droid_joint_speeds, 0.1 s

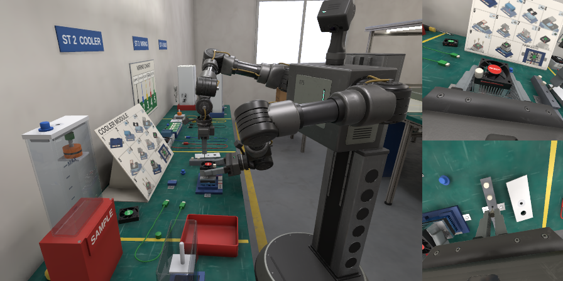R joints 107 25 -118 108 -66 8 6, 502 -196 72, 0 -1 -100, -26 -97 1, 10. L joints 87 -1 -132 116 -15 -99 -36, 523 -21 71, 94 -26 -21, -26 -96 0, 65. Torso joints 652. Base. Camera 701 826 506, -21 -91 -35, -97 22 -1

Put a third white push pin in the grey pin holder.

[-0.10, 0.01, -0.04, -0.01, 0.05, -0.11, -0.03, 1.00, 0.00, 0.00, 0.00, 0.00, 0.00, 0.00, -0.01, 0.50, 0.000, 0.000, 0.000, 0.00]
